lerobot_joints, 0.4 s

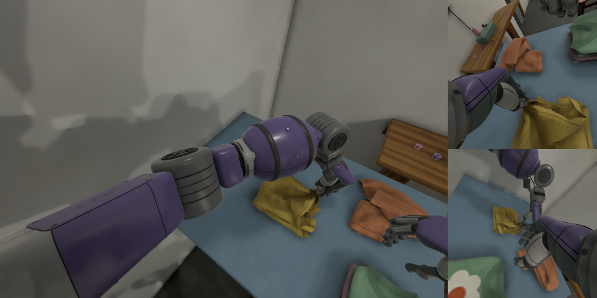R joints 30 119 -56 142 152 12 -69, 298 -303 142, 8 4 -100, 88 47 9, 31, tips 15 24 124, 21 70 125, 4 70 125, -12 70 121. L joints 81 -14 -70 53 59 -67 -23, 467 -218 56, -2 19 -98, -14 97 19, 0, tips 15 -43 124, 22 -50 125, 4 -51 126, -12 -47 122. Torso joints 460. Base. Head 8 48. Camera 152 11 545, 66 9 -74, 14 -99 0
{"right_j1.pos": 30.0, "right_j2.pos": 118.8, "right_j3.pos": -55.9, "right_j4.pos": 142.3, "right_j5.pos": 151.9, "right_j6.pos": 11.7, "right_j7.pos": -69.2, "right_grip.pos": 32, "right_thumb_x.pos": 15.1, "right_thumb_y.pos": 23.9, "right_thumb_z.pos": 124.4, "right_index_x.pos": 20.9, "right_index_y.pos": 69.6, "right_index_z.pos": 125.1, "right_middle_x.pos": 3.7, "right_middle_y.pos": 70.0, "right_middle_z.pos": 125.3, "right_ring_x.pos": -12.1, "right_ring_y.pos": 70.5, "right_ring_z.pos": 121.3, "left_j1.pos": 81.3, "left_j2.pos": -14.0, "left_j3.pos": -70.4, "left_j4.pos": 53.1, "left_j5.pos": 59.3, "left_j6.pos": -66.9, "left_j7.pos": -22.6, "left_grip.pos": 0, "left_thumb_x.pos": 14.6, "left_thumb_y.pos": -43.4, "left_thumb_z.pos": 124.0, "left_index_x.pos": 21.5, "left_index_y.pos": -49.6, "left_index_z.pos": 125.4, "left_middle_x.pos": 3.7, "left_middle_y.pos": -50.8, "left_middle_z.pos": 126.1, "left_ring_x.pos": -12.4, "left_ring_y.pos": -47.2, "left_ring_z.pos": 121.5, "t1.pos": 459.5, "forward.pos": 0.0, "left.pos": 0.0, "turn_left.pos": 0.0, "pan.pos": 8.0, "tilt.pos": 47.9}

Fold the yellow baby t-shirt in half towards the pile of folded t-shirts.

{"right_j1.pos": 30.1, "right_j2.pos": 118.8, "right_j3.pos": -55.9, "right_j4.pos": 142.3, "right_j5.pos": 151.9, "right_j6.pos": 11.7, "right_j7.pos": -69.2, "right_grip.pos": 32, "right_thumb_x.pos": 15.3, "right_thumb_y.pos": 23.1, "right_thumb_z.pos": 124.5, "right_index_x.pos": 20.9, "right_index_y.pos": 69.5, "right_index_z.pos": 125.1, "right_middle_x.pos": 3.9, "right_middle_y.pos": 70.5, "right_middle_z.pos": 125.2, "right_ring_x.pos": -12.4, "right_ring_y.pos": 69.8, "right_ring_z.pos": 121.6, "left_j1.pos": 82.7, "left_j2.pos": -16.5, "left_j3.pos": -73.9, "left_j4.pos": 46.7, "left_j5.pos": 63.6, "left_j6.pos": -64.1, "left_j7.pos": -27.0, "left_grip.pos": 0, "left_thumb_x.pos": 21.6, "left_thumb_y.pos": -84.8, "left_thumb_z.pos": 97.3, "left_index_x.pos": 18.0, "left_index_y.pos": -23.5, "left_index_z.pos": 110.7, "left_middle_x.pos": 5.8, "left_middle_y.pos": -35.3, "left_middle_z.pos": 117.5, "left_ring_x.pos": -12.4, "left_ring_y.pos": -47.2, "left_ring_z.pos": 121.5, "t1.pos": 459.4, "forward.pos": 0.0, "left.pos": 0.0, "turn_left.pos": 0.0, "pan.pos": 8.0, "tilt.pos": 47.9}
